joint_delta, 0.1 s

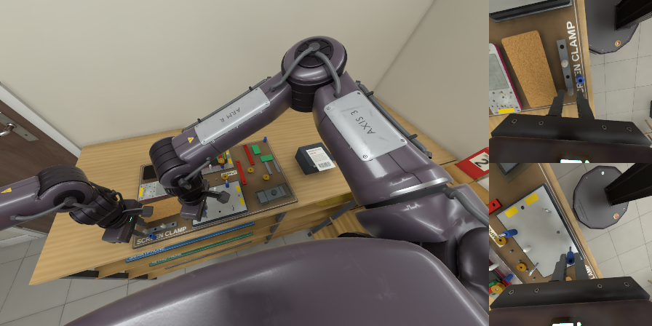R joints 104 0 -110 105 -67 8 126, 346 61 97, 0 0 -100, -93 38 0, 14. L joints 106 65 -127 126 -68 -7 42, 355 272 59, 0 0 -100, -97 26 0, 24. Torso joints 774. Base. Camera 126 -17 626, 57 -16 -81, -27 -96 0

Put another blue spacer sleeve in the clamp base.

R495499495499503494499486 L496497500498503498501500 B500500500
